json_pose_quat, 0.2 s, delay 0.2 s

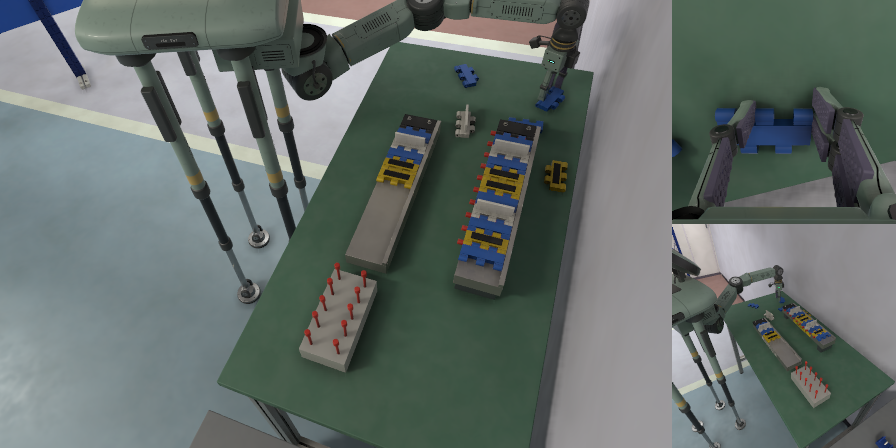R 898 42 20, 0 0 -100, 65 76 0, 53. Base. Camera 418 -1124 1035, -9 58 -81, 100 3 -9
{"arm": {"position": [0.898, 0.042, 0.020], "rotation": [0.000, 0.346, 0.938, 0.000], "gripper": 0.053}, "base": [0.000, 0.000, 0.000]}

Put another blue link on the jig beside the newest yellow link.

{"arm": {"position": [0.891, 0.036, 0.043], "rotation": [0.000, 0.377, 0.926, 0.000], "gripper": 0.044}}
